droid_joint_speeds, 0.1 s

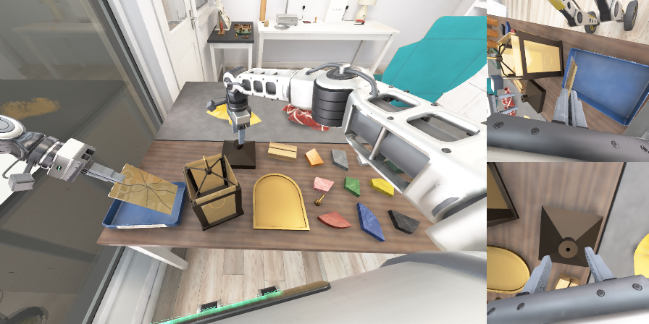R joints 84 6 -102 40 -84 77 -66, 590 -92 923, 0 0 -100, 99 17 0, 58. L joints 95 67 -113 91 135 -67 -3, 421 267 976, -11 -64 -76, 13 75 -65, 2. Torso joints 472. Base. Head -11 50. Camera 115 -15 1340, 62 -13 -77, -20 -98 0

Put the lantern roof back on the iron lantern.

[-0.15, -0.13, -0.02, -0.23, -0.03, -0.10, -0.09, 0.47, 0.00, 0.00, 0.00, -0.01, 0.01, 0.00, -0.01, 1.00, 0.000, 0.000, 0.000, 0.00, 0.00, 0.00]
